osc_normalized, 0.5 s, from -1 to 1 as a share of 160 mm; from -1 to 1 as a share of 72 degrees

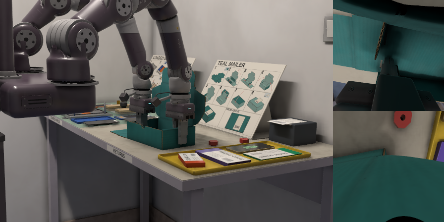R 471 -101 26, 1 -3 -100, 4 -100 3, 14. L 438 88 23, -2 -1 -100, 4 -100 0, 0. Base. Camera -415 -1303 352, 56 81 -15, 82 -57 1

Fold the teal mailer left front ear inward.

[0.000, 0.000, 0.000, 0.000, 0.000, 0.000, 0.80, -0.078, 0.167, -0.002, 0.000, 0.000, 0.000, 0.89, 0.000, 0.000, 0.000]
